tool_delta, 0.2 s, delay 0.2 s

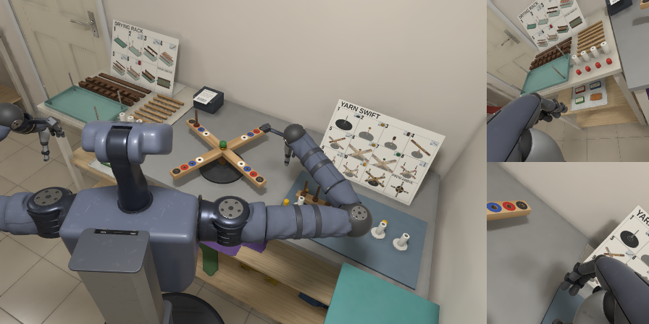R 229 840 905, -3 100 1, 42 0 91, 38, tips 15 20 124, 24 73 125, 6 74 125, -10 40 66, -22 39 60. L -581 766 831, 0 100 0, -1 0 -100, 96, tips 15 12 123, 21 -106 124, 4 -106 125, -13 -107 122, -28 -104 102. Base. Camera 1009, 5 69 72, 100 -7 0

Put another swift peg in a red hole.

R402485509500498511501t500500500i500501500m500500500r500500500l500500500 L500500500500500500500 B500500500
